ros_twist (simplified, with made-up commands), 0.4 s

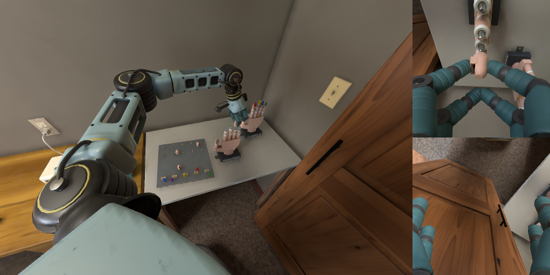R 398 -189 605, 0 0 -100, 0 100 0, 112, tips 19 -66 131, 19 66 131, -19 66 131, -19 -66 131. L 604 249 250, 25 -21 -95, 56 83 -3, 12, tips 19 12 130, 19 -16 130, -19 -4 130, -19 5 130. Base. Head 39 46. Camera 116 51 651, 54 44 -71, 63 -78 0

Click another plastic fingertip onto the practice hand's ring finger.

right_twist: {linear: {x: 0.000, y: 0.000, z: 0.000}, angular: {x: 0.00, y: 0.00, z: 0.00}}
right_gripper: {position: 0.112}
right_thumb: {thumb_x: 0.000, thumb_y: 0.000, thumb_z: 0.000}
right_index: {index_x: 0.000, index_y: 0.000, index_z: 0.000}
right_middle: {middle_x: 0.000, middle_y: 0.000, middle_z: 0.000}
right_ring: {ring_x: 0.000, ring_y: 0.000, ring_z: 0.000}
left_twist: {linear: {x: 0.002, y: 0.001, z: -0.039}, angular: {x: -0.02, y: 0.01, z: 0.00}}
left_gripper: {position: 0.000}
left_thumb: {thumb_x: 0.000, thumb_y: 0.000, thumb_z: 0.000}
left_index: {index_x: 0.000, index_y: 0.002, index_z: -0.003}
left_middle: {middle_x: 0.000, middle_y: 0.000, middle_z: 0.000}
left_ring: {ring_x: 0.000, ring_y: 0.000, ring_z: 0.000}
cmd_vel: {linear: {x: 0.000, y: 0.000}, angular: {z: 0.000}}
head: {pan: 0.00, tilt: 0.00}
